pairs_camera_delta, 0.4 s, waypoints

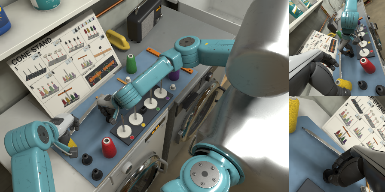R -143 77 966, 1 61 79, -78 -49 38, 17, tips 15 31 125, 21 64 126, 4 62 126. L -219 130 715, 1 61 79, -6 79 -61, 66, tips 15 -6 124, 21 -87 126, 4 -87 125. Base. Camera 859, 0 -61 -79

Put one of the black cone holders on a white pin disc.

R: position x=+0 y=+0 z=+0 grip=-16 thumb thumb_x=+1 thumb_y=+9 thumb_z=-3 index index_x=-1 index_y=-5 index_z=-2 middle middle_x=+1 middle_y=-2 middle_z=-1 | L: position x=+0 y=+0 z=+0 grip=+1 thumb thumb_x=+0 thumb_y=+0 thumb_z=+0 index index_x=+0 index_y=+0 index_z=+0 middle middle_x=+0 middle_y=-1 middle_z=+0 | base forward=+0 left=+0 turn_left=+0.0
